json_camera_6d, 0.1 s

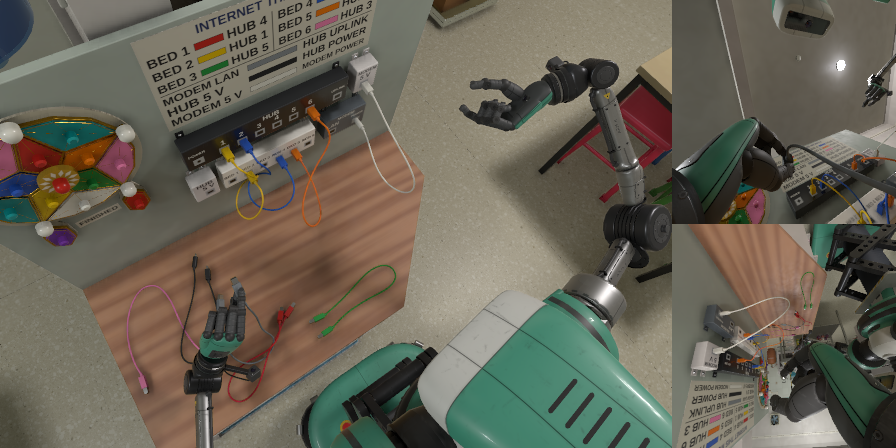R 260 -242 830, -97 -21 -15, -26 80 55, 17, tips 15 24 124, 15 70 125, 7 43 75, -10 40 66, -22 39 59. L -190 138 846, 16 -98 14, -43 5 90, 0, tips 16 -36 124, 16 -57 125, 6 -45 63, -10 -43 56, -22 -42 51. Base. Camera 1099, 9 -39 -92
{"right": {"position": [0.260, -0.242, 0.830], "rotation": [-0.001, -0.568, 0.823, -0.259, 0.795, 0.548], "gripper": 0.017, "thumb": [0.015, 0.024, 0.124], "index": [0.015, 0.070, 0.125], "middle": [0.007, 0.043, 0.075], "ring": [-0.010, 0.040, 0.066], "little": [-0.022, 0.039, 0.059]}, "left": {"position": [-0.190, 0.138, 0.846], "rotation": [0.887, 0.202, 0.416, -0.434, 0.054, 0.899], "gripper": 0.000, "thumb": [0.016, -0.036, 0.124], "index": [0.016, -0.057, 0.125], "middle": [0.006, -0.045, 0.063], "ring": [-0.010, -0.043, 0.056], "little": [-0.022, -0.042, 0.051]}, "base": [0.000, 0.000, 0.000]}

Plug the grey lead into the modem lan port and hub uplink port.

{"right": {"position": [0.261, -0.242, 0.830], "rotation": [-0.002, -0.568, 0.823, -0.259, 0.795, 0.548], "gripper": 0.017, "thumb": [0.015, 0.024, 0.124], "index": [0.015, 0.070, 0.125], "middle": [0.006, 0.043, 0.075], "ring": [-0.010, 0.040, 0.066], "little": [-0.021, 0.039, 0.059]}, "left": {"position": [-0.189, 0.117, 0.803], "rotation": [0.923, 0.177, 0.340, -0.340, -0.033, 0.940], "gripper": 0.000, "thumb": [0.019, -0.050, 0.119], "index": [0.018, -0.044, 0.120], "middle": [0.006, -0.045, 0.062], "ring": [-0.010, -0.043, 0.056], "little": [-0.022, -0.042, 0.051]}, "base": [0.000, 0.000, 0.000]}
